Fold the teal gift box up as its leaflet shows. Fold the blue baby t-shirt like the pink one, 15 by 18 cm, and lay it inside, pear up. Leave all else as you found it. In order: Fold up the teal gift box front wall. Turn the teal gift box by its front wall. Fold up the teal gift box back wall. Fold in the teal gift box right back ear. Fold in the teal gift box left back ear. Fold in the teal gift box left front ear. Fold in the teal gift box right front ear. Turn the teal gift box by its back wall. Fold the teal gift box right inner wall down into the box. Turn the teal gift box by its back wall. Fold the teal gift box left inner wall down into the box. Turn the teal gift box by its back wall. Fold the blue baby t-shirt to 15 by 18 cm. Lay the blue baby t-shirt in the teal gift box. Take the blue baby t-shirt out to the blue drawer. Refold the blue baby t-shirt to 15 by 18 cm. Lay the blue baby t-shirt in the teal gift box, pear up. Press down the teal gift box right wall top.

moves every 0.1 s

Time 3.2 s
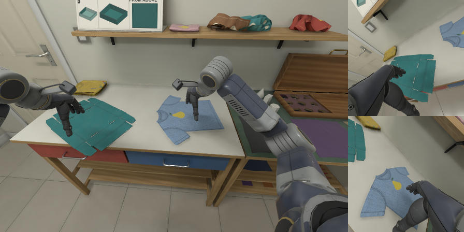C541 R519590364500600500481501598096t515488623i521606624m504606625r487607622l472604602e585580312 L412582338500600500519500402096t515512623i521394624m504394625r487393622l472396602e380577260 E489541

R500499499 L500499499
E507490
E525465
R501500499 E546436
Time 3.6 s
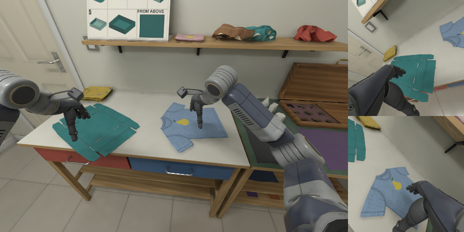C536 R527591362500600499487501599096t515488623i521606624m504606625r487607622l472604602e589582306 L418584342500600500513500401096t515512623i521394624m504394625r487393622l472396602e382579266 E492536

E559417
E556421
E538445
hold
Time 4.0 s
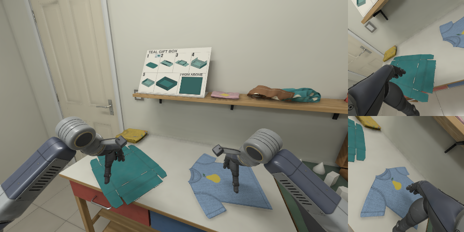C519 R555599352500600499508501600096t515488623i521606624m504606625r487607622l472604602e605590283 L444591355500600500492500400096t515512623i521394624m504394625r487393622l472396602e393586289 E505518

hold
hold
hold
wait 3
B501504499
